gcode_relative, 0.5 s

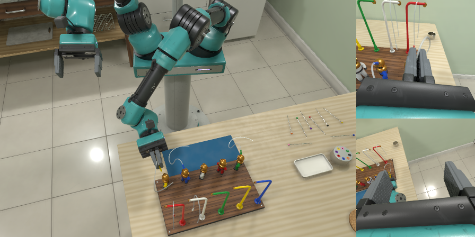R 604 -335 417, 90 -2 -43, 0 -100 4, 94. L 763 -131 138, 97 24 -1, 23 -96 -14, 3. Camera 1186 -109 935, -60 6 -79, 9 100 1

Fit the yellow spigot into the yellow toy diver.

T1 G91 G1 X-0.1 Y-0.1 Z0.0
T2 G91 G1 X5.6 Y7.8 Z-11.5 A0.0 B-1.0 C-0.1 S0.0
